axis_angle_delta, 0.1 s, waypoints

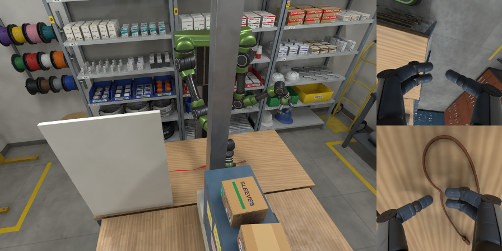R 712 -47 7, -2 0 -100, -100 4 2, 21, tips 0 -20 130, 12 18 130, -12 18 130. L 304 522 152, 22 4 -97, -17 98 0, 22, tips 0 20 130, 12 -19 131, -12 -19 130. Base. Camera 1509 -368 1113, -78 8 -63, 13 99 -3

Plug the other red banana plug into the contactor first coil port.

right position: 0.0 0.0 -0.1; rotation: 0.45 -0.88 -0.12 0.2; gripper: 2.1; thumb: 0.0 0.0 0.0; index: 0.0 -0.1 0.0; middle: 0.0 -0.1 0.0
left rotation: 0.14 -0.07 -0.99 0.5; thumb: 0.0 0.0 0.0; index: 0.0 -0.1 -0.1; middle: 0.0 -0.1 0.0
base: 0.0 0.0 0.0
